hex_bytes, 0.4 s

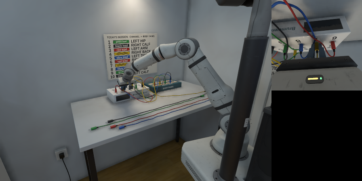R -111 336 1041, -30 76 58, -89 0 -46, 12. Base. Camera 427, -1 32 95, 100 4 0

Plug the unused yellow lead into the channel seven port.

800800800800800800C95800800800
